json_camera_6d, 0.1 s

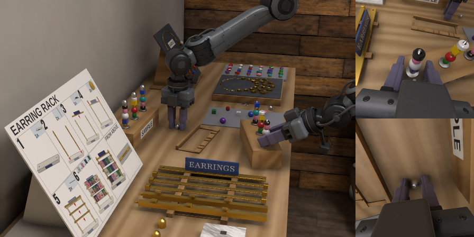R -1 21 1713, -1 93 36, -92 -16 37, 26. L 240 53 1468, -80 34 49, 39 -33 86, 40. Base. Camera 655, 1 -93 -36
{"right": {"position": [-0.001, 0.021, 1.713], "rotation": [-0.402, 0.329, -0.854, -0.916, -0.156, 0.371], "gripper": 0.026}, "left": {"position": [0.240, 0.053, 1.468], "rotation": [-0.452, -0.882, -0.134, 0.386, -0.329, 0.862], "gripper": 0.040}, "base": [0.000, 0.000, 0.000]}

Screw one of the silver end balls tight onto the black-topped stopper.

{"right": {"position": [-0.001, 0.021, 1.712], "rotation": [-0.402, 0.329, -0.855, -0.916, -0.156, 0.371], "gripper": 0.000}, "left": {"position": [0.240, 0.054, 1.466], "rotation": [-0.453, -0.881, -0.133, 0.386, -0.329, 0.862], "gripper": 0.000}, "base": [0.000, 0.000, 0.000]}
